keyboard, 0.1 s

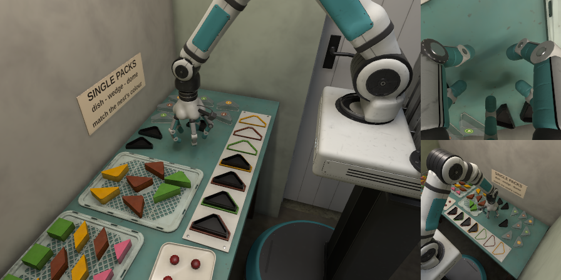R -69 602 784, 1 100 0, -100 1 7, 76, tips 0 -46 146, 43 -14 146, 27 37 147, -27 37 147, -43 -14 147. Base. Camera 662, 0 62 78, 100 0 0

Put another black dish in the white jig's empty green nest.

> a25 w14
